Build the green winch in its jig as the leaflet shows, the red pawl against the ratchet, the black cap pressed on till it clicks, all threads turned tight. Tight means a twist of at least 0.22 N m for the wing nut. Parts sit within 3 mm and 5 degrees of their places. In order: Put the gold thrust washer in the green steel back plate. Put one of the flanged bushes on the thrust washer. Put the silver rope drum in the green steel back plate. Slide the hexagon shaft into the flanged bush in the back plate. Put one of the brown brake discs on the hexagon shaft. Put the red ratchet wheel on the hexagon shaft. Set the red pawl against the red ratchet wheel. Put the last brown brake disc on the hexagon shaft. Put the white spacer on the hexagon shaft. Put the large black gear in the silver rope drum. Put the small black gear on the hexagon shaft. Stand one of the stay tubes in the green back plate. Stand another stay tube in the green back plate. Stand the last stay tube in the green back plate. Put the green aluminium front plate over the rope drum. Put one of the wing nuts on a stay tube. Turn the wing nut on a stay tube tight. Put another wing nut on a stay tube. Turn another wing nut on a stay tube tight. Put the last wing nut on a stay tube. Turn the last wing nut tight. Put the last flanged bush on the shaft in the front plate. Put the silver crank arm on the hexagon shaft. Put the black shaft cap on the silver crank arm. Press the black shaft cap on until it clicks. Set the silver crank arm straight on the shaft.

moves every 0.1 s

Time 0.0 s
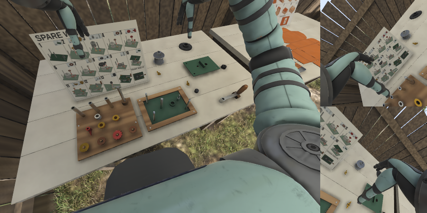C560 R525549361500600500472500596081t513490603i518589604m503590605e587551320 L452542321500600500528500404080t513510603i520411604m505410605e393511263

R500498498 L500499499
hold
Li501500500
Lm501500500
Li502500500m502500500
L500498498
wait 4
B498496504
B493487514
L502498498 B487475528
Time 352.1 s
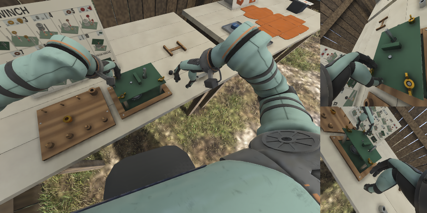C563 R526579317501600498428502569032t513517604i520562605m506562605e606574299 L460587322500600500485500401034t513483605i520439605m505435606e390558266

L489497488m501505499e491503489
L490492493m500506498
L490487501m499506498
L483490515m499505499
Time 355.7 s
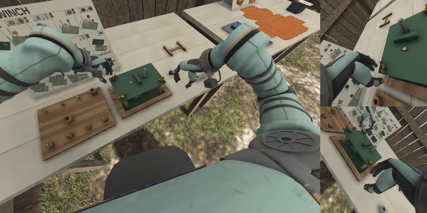C563 R526579317501600498428502569032t513517604i520562605m506562605e606574300 L451587327500600499485499401031t513483605i520438605m505440605e387559263

L524501496e514506514
L523499492m500499500
L517499489
L508498486
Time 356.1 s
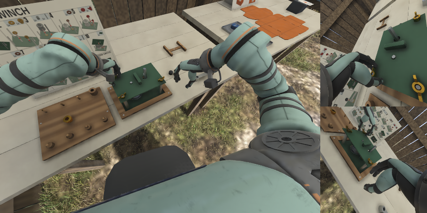C563 R526579317501600498428502569032t513517604i520562605m506562605e606574300 L459587325500600500485500401033t513483605i520438605m505437605e391560267

L501498483
L494498484
L489498487m500505499
L489492493m500506499
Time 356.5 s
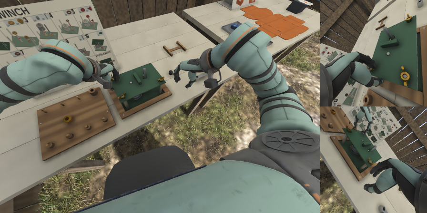C563 R526579317501600498428502569032t513517604i520562605m506562605e606574300 L458587319500600500485500401034t513483605i520438605m506434606e388559264

L490487501m499507499
L484489516
L477496526m499503499
L484499519m500499500
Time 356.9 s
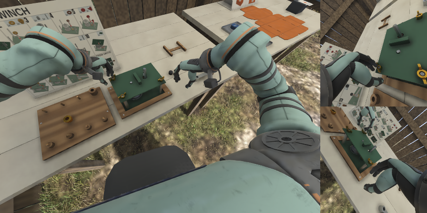C563 R526579317501600498428502569032t513517604i520562605m506562605e606574300 L451584325500600499485499401031t513483605i520438605m505441605e387558263

L494499506m500498500
hold
Lm500498500
L500498499
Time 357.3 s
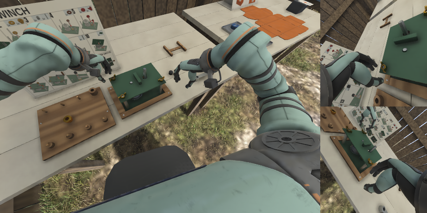C563 R526579317501600498428502569032t513517604i520562605m506562605e606574300 L450584327500600500485500401032t513483605i520438605m505439605e386558263

hold
hold
hold
hold
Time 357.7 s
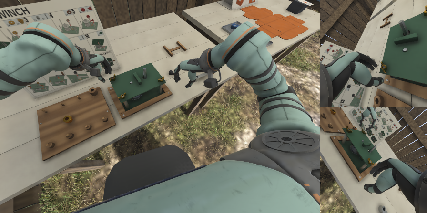C563 R526579317501600498428502569032t513517604i520562605m506562605e606574300 L450584327500600500485500401032t513483605i520438605m506438605e387558263

L501504500
L504510501
L514508499
L524502496
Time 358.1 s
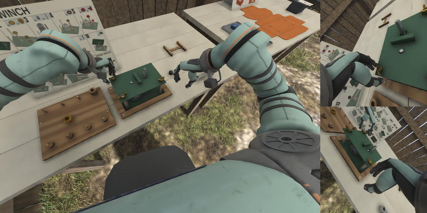C563 R527579317501600498428502569032t513517604i520562605m506562605e606574300 L454587327500600500485500401032t513483605i520439605m506438605e389560264

L522498494
L516498492
L508498488e503502502
L503498486e499503498
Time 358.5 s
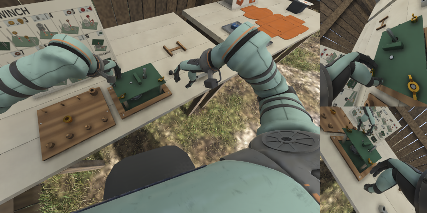C563 R526579317501600498428502569032t513517604i520562605m506562605e606574300 L460587324500600500485500401033t513483605i520438605m505436605e391560267

L499498488m500502500
L498498491m500504500
L496499492m500506499
L495499493m500508499
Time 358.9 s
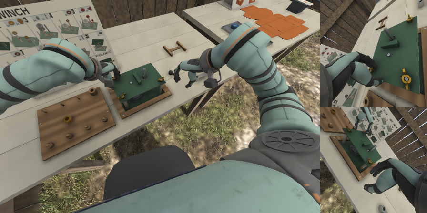C563 R526579317501600498428502569032t513517604i520562605m506562605e606574299 L459587321500600500485500401035t513483605i520438605m506432606e389560265

Lm499510498
Lm499512498
L497499497m498513497
Lm498515497
